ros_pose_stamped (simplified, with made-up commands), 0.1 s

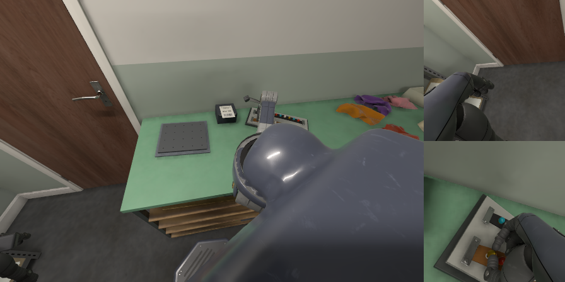R 309 -772 35, 0 1 -100, 32 -95 -1, 2, tips 18 34 106, 19 57 108, 7 45 63, -10 43 56, -22 42 51. L 442 219 150, 0 0 -100, -100 0 0, 96, tips 15 12 123, 21 -106 124, 4 -106 125, -13 -107 122, -28 -104 102. Base. Head -50 48. Camera 83 -61 598, 43 -51 -75, -76 -65 0
right_pose: {position: {x: 0.3088, y: -0.7717, z: 0.0352}, orientation: {x: -0.987, y: -0.164, z: -0.001, w: 0.003}}
right_gripper: {position: 0.0019}
right_thumb: {thumb_x: 0.0178, thumb_y: 0.0340, thumb_z: 0.1063}
right_index: {index_x: 0.0191, index_y: 0.0571, index_z: 0.1082}
right_middle: {middle_x: 0.0066, middle_y: 0.0447, middle_z: 0.0630}
right_ring: {ring_x: -0.0105, ring_y: 0.0427, ring_z: 0.0562}
right_little: {little_x: -0.0220, little_y: 0.0419, little_z: 0.0511}
left_pose: {position: {x: 0.4416, y: 0.2191, z: 0.1498}, orientation: {x: 0.707, y: -0.707, z: -0.001, w: 0.000}}
left_gripper: {position: 0.0960}
left_thumb: {thumb_x: 0.0150, thumb_y: 0.0120, thumb_z: 0.1231}
left_index: {index_x: 0.0211, index_y: -0.1057, index_z: 0.1242}
left_middle: {middle_x: 0.0040, middle_y: -0.1062, middle_z: 0.1253}
left_ring: {ring_x: -0.0125, ring_y: -0.1069, ring_z: 0.1215}
left_little: {little_x: -0.0281, little_y: -0.1044, little_z: 0.1022}
base: {forward: 0.0000, left: 0.0000, turn_left: 0.000}
head: {pan: -0.867, tilt: 0.841}

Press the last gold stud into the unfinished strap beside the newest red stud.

right_pose: {position: {x: 0.3090, y: -0.7717, z: 0.0311}, orientation: {x: -0.987, y: -0.164, z: -0.001, w: 0.002}}
right_gripper: {position: 0.0000}
right_thumb: {thumb_x: 0.0187, thumb_y: 0.0420, thumb_z: 0.1022}
right_index: {index_x: 0.0200, index_y: 0.0504, index_z: 0.1048}
right_middle: {middle_x: 0.0066, middle_y: 0.0447, middle_z: 0.0629}
right_ring: {ring_x: -0.0107, ring_y: 0.0429, ring_z: 0.0560}
right_little: {little_x: -0.0216, little_y: 0.0419, little_z: 0.0509}
left_pose: {position: {x: 0.4415, y: 0.2190, z: 0.1499}, orientation: {x: 0.707, y: -0.707, z: -0.001, w: 0.000}}
head: {pan: -0.865, tilt: 0.841}
